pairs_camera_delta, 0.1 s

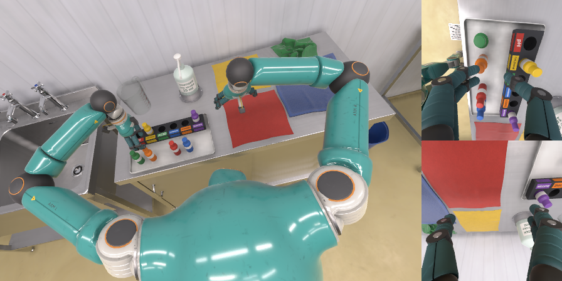R 93 -155 764, 8 10 99, -97 25 5, 126, tips 0 -75 146, 12 74 147, -12 74 147. L -281 -3 813, 17 48 86, -19 -84 51, 42, tips 0 30 145, 12 -29 146, -12 -29 147. Base. Camera 1665, -18 -50 -85

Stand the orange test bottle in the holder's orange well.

R: position x=+0 y=+0 z=+0 | L: position x=+6 y=+22 z=-3 rotation rx=-0.2 ry=+0.1 rz=+0.0 grip=+1 thumb thumb_x=+0 thumb_y=+0 thumb_z=+0 index index_x=+0 index_y=+0 index_z=+0 middle middle_x=+0 middle_y=+0 middle_z=+0 | base forward=+0 left=+0 turn_left=+0.0
